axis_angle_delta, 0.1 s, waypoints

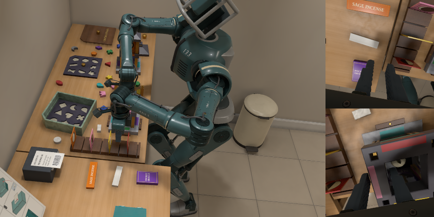R 381 125 123, 1 0 -100, -17 -98 0, 34. L 423 348 197, 0 -1 -100, -18 -98 1, 21. Base. Camera 509 1291 1223, -19 -72 -67, -98 15 12

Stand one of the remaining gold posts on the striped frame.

right position: -0.1 -0.3 2.4; rotation: -0.04 1.00 -0.04 0.6
left position: 0.0 -0.1 0.0; rotation: 0.99 0.08 -0.08 0.9
base: 0.1 0.1 0.0
